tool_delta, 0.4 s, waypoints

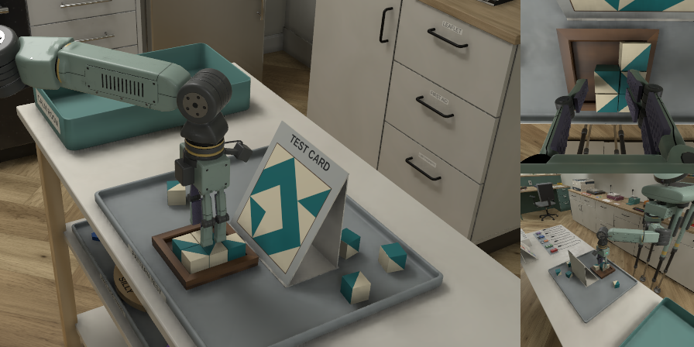R -66 754 1025, 0 100 0, 51 0 -86, 52. Base. Camera 828, 2 53 85, 100 -4 0

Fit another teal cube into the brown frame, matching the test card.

R502478443501510483500
